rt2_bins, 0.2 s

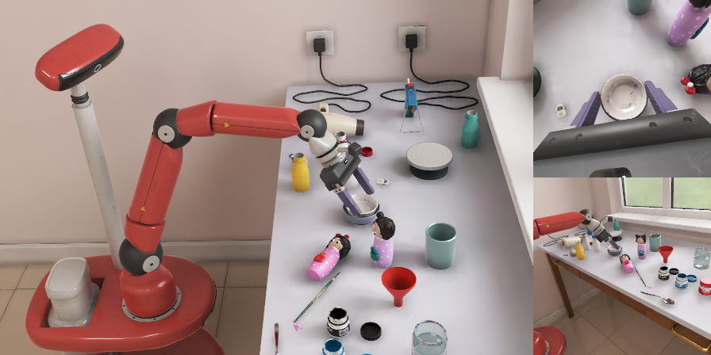R 650 -33 819, 52 -23 -82, -39 -92 1, 77. Camera 618 -1492 1942, -11 81 -58, 99 7 -8

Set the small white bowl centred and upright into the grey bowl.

0 128 128 125 128 128 128 90
